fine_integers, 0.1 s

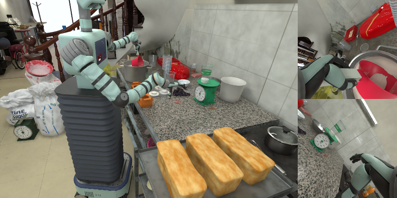R 563 34 226, 45 5 -89, 82 37 44, 81, tips 13 -23 96, 18 101 97, 3 101 98. L 177 834 308, -10 1 -99, -26 -96 2, 27, tips 13 -19 105, 17 -58 106, 4 -58 105. Base. Camera 431 -1016 731, -5 88 -47, 100 7 3
56318,3387,22607,15222,22893,4314,8060,1266,-2264,9629,1773,10082,9692,306,10138,9798,17743,83387,30846,31037,-4153,-1609,2665,1327,-1855,10456,1725,-5757,10571,405,-5805,10489,0,0,0

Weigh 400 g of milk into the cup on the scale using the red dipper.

56315,3374,22608,15223,22892,4318,8060,1339,-2291,9685,1775,10121,9638,310,10137,9794,17390,83521,32509,31034,-4163,-1215,1163,1501,-3768,9948,1713,-4483,10145,377,-5223,10301,-2,8,1
